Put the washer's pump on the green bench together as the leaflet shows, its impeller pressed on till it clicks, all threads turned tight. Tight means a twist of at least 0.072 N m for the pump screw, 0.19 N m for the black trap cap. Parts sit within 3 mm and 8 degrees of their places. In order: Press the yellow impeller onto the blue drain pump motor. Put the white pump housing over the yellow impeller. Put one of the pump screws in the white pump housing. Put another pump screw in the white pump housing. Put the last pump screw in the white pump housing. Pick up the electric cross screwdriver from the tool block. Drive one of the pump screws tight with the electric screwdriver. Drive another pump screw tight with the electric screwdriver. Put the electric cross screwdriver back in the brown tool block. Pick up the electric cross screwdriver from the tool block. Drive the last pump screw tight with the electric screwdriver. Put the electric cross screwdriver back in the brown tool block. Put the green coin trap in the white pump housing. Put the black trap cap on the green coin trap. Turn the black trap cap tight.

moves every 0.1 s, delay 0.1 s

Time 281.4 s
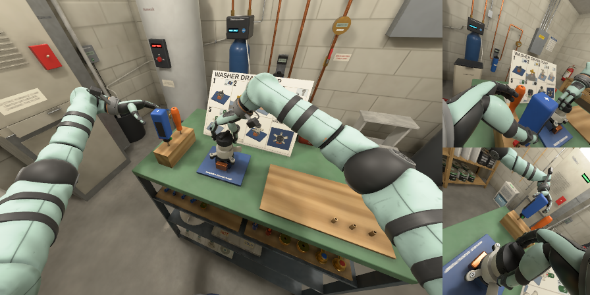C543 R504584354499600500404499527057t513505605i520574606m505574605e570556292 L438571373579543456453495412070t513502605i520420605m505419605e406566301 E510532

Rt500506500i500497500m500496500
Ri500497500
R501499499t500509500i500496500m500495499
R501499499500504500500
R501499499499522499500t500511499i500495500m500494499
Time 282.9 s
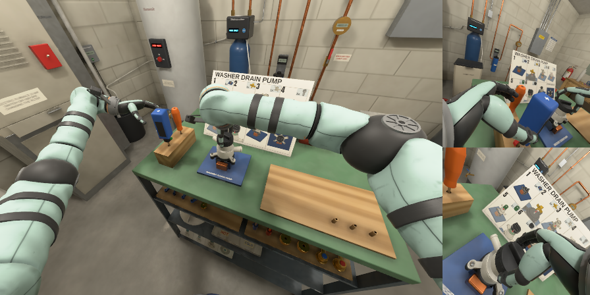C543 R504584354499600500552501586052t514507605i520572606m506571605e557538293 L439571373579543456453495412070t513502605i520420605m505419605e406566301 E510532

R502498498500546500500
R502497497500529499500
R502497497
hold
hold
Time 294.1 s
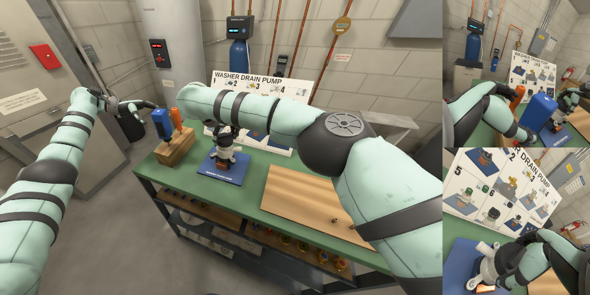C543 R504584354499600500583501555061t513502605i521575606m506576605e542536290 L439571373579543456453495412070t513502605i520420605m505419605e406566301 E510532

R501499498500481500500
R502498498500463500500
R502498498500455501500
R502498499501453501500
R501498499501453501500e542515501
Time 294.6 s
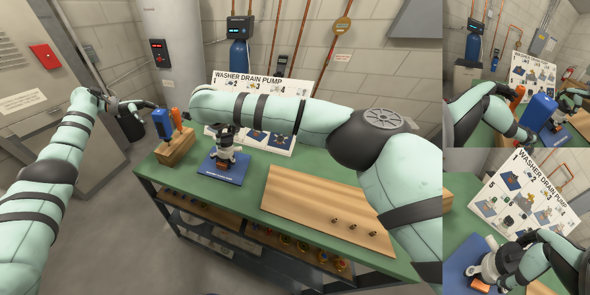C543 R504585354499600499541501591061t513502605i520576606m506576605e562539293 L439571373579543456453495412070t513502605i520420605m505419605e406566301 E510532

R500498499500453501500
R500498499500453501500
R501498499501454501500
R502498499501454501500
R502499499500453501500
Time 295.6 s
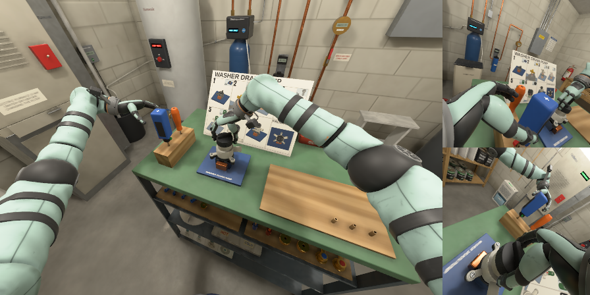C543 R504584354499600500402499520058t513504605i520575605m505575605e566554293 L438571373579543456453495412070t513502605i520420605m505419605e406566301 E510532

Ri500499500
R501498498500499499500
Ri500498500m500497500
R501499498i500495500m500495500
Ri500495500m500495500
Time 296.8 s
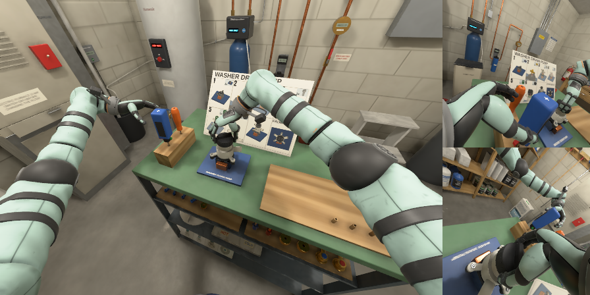C543 R504585354499600499400499505052t513506605i520571605m505571605e565554293 L438571373579543456453495412070t513502605i520420605m505419605e406566301 E510532

R502498499500537500500m500493499
R502498499500544500500i499494500
R502498499500545500500
R502498498500545500500
R502498498500546501500
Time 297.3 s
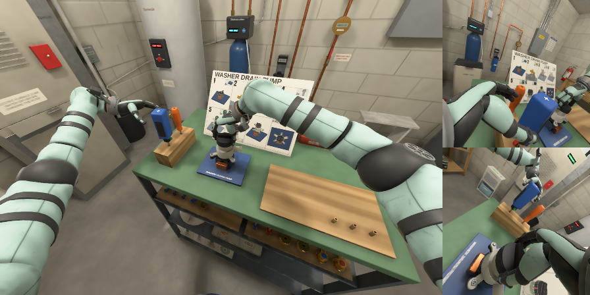C543 R504585354500600499428500570052t513507605i521571606m506571605e578550292 L438571373579543456453495412070t513502605i520420605m505419605e406566301 E510532

R502498498500546501500
R502498498500545500500
R502498498500546499500
R502498498500545499500
R502498498500540500500
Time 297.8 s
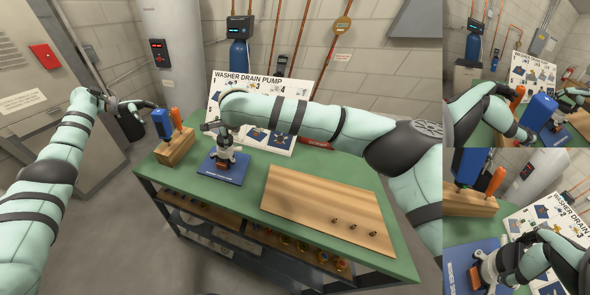C543 R504585354499600500507500600052t514507605i521571606m506571605e567539293 L439571373579543456453495412070t513502605i520420605m505419605e406566301 E510532

R502498498500536500500
R503497497499535499500t503510499i498493499m499492499
R502497497499534499500t506510499
R501497497500534499500t508511499
R500497497500532499500t510511500m499495499
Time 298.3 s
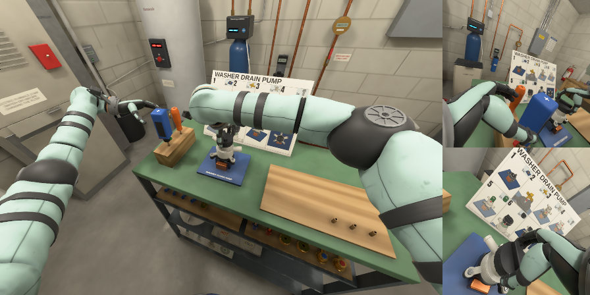C543 R504585354499600499568501573051t508506604i521570605m506569605e548535291 L439571373579543456453495412070t513502605i520420605m505419605e406566301 E510532

R499497498500520500500
hold
hold
hold
Rt507509500i498495500m500496500
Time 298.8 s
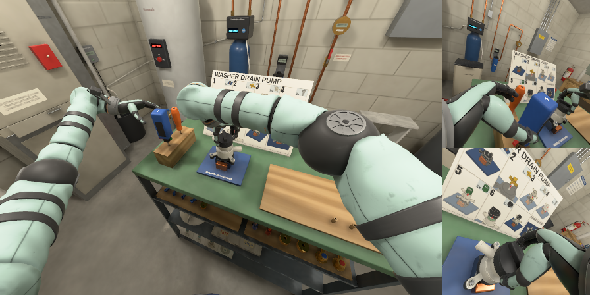C543 R504585354499600499583501556051t510506604i520571605m505569605e542535290 L438571373579543456453495412070t513502605i520420605m505419605e406566301 E510532

Rt502503500i500498500m500499500
Rt499500500i500501500m500501500
Rt499499500m500501500
Rt500498500i500502500m500502500
Rt501497500i500502500m500502500
Rt501496500i500504500m500504500
Rt500498500i500503500m500503500
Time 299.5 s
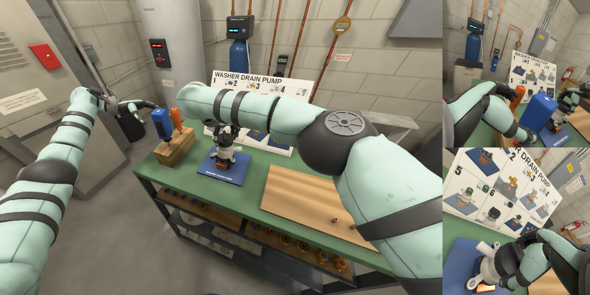C543 R504584354499600500583501555060t509502604i520575605m505574605e542535290 L439571373579543456453495412070t513502605i520420605m505419605e406566301 E510532

Rt501499500m500503500
Rt502500500
Rt503501500
R501499498m501501500
R501499498500498500500
R501498498501485500500
R502498498501471500500
R502498498500465500500
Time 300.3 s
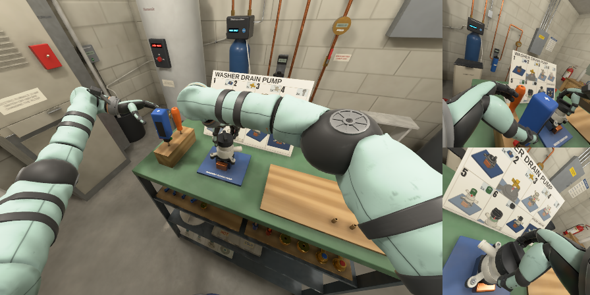C543 R504585354499600500573501568061t512503604i520576605m506576605e550535292 L439571373579543456453495412070t513502605i520420605m505419605e407566301 E510532

R502498499500467500500t500502500i500498500m500498500
R501499499500485501500t501506501i499497501
R500499498500503501500t500501500i500499500
R500498498500507500500
hold
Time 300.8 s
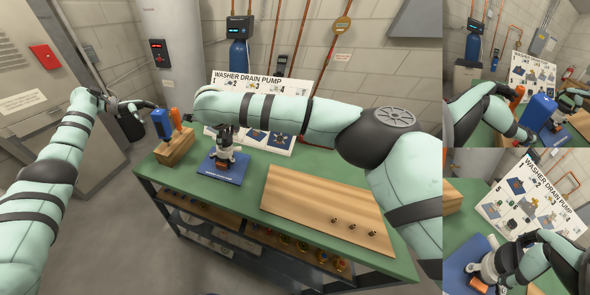C543 R504585353499600500550501587056t513505605i520574606m506575605e556536292 L438571373579543456453495412070t513502605i520420605m505419605e406566301 E510532

hold
Rt500503500i500497500m500497500
Rt500506500i500494500m500495500
Rm500495500
Rt500501500i500499500m500495500
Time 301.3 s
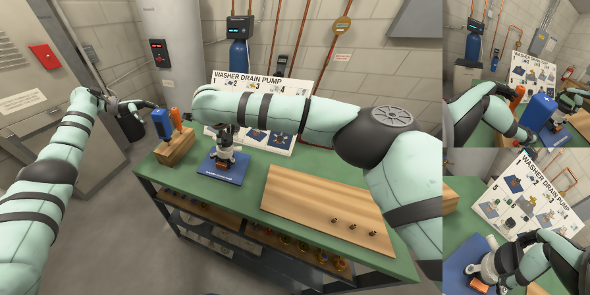C543 R504585354499600500551501586053t512506604i520572605m506571605e556535292 L439571373579543456453495412070t513502605i520420605m505419605e406566301 E510532

Rt501506500i499497500m500498499
Rt501513500i499494500m500495499
Rt501518499i499491500m500493499
hold
Ri499490500m500492499
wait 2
R501499499500510500500
R501499499500521500500
R501498498500525500500
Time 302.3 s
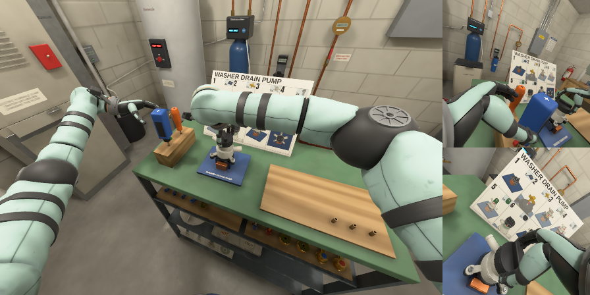C543 R504585354499600500560501580051t510508604i521571606m506571605e551535292 L438571373579543456453495412070t513502605i520420605m505419605e406566301 E510532

R501498498500524500500t507517498
R501498498500515500500t511516498m498491498
R502498497t515516499
hold
Rt516517499
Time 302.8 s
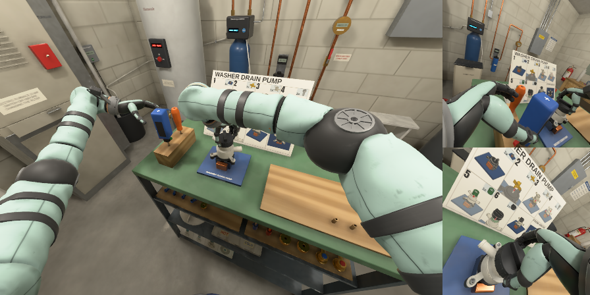C543 R504585353499600500579501562050t505508604i522571606m505571605e545535291 L439571373579543456453495412070t513502605i520420605m505419605e406566301 E510532

Rt511513500i497493500m500494500
Rt503504500i499498500m500498500
Rt499500500i500501500m500501500
Rt500499500i500501500m500502500
Rt501498500i500502500m500502500
Rt501498500i500502500m500502500
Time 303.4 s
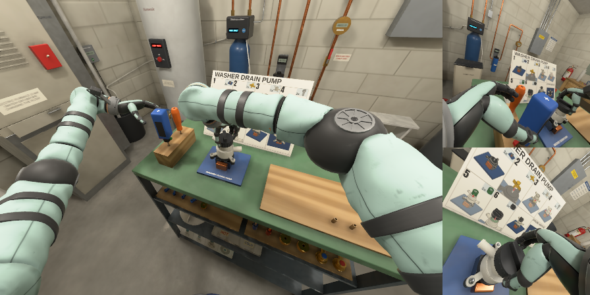C543 R504585354499600500579501561053t504507604i522572606m505572605e544535291 L439571373579543456453495412070t513502605i520420605m505419605e406566301 E510532

Rt502494500i500506500m500505500
Rt505494501i499505500
Rt506496501i498503500
hold
R501496498t503500500
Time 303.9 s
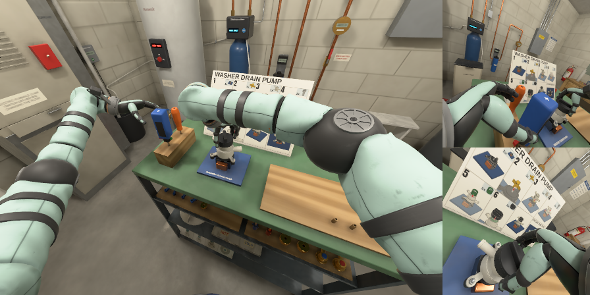C543 R504584354499600500579501561064t510500604i521578606m505577605e544535291 L439571373579543456453495412070t513502605i520420605m505419605e406566301 E510532

R501485498t502500500
R501472498
R500460496t501500500
R500455492
R500462487
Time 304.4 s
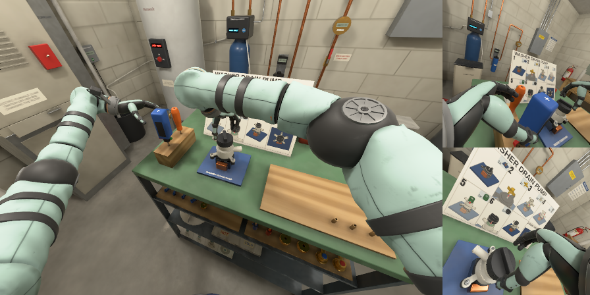C543 R504571353499600500579501561064t512501605i520578606m505577605e543526289 L439571373579543456453495412070t513502605i520420605m505419605e406566301 E510532

R499474485
R500486490
hold
hold
hold
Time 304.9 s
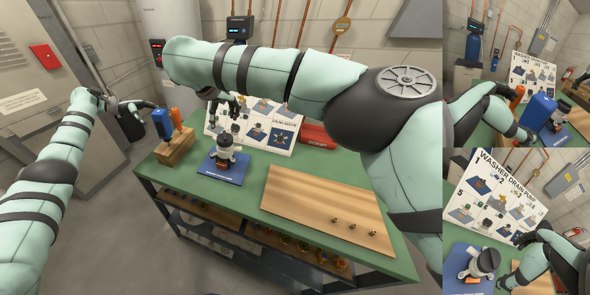C543 R503562349499600500579501561064t512501605i520578606m505577605e544522287 L439571373579543456453495412070t513502605i520420605m505419605e406566301 E510532

hold
hold
hold
hold
hold
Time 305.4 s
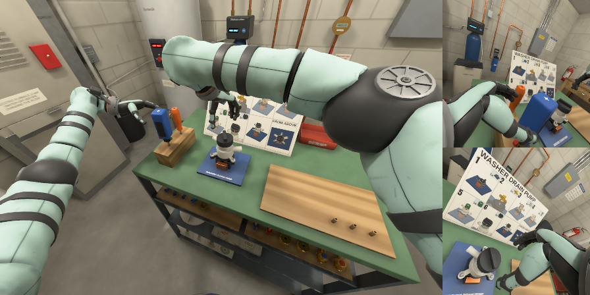C543 R503562349499600500579501561064t512501605i520578606m505577605e544522287 L439571373579543456453495412070t513502605i520420605m505419605e406566301 E510532

hold
hold
hold
hold
hold
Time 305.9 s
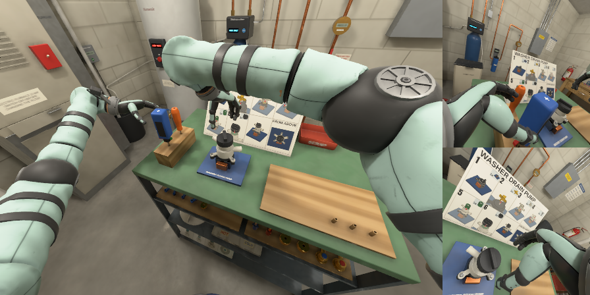C543 R503562349499600500579501561064t512501605i520578606m505577605e544522287 L439571373579543456453495412070t513502605i520420605m505419605e406566301 E510532

done
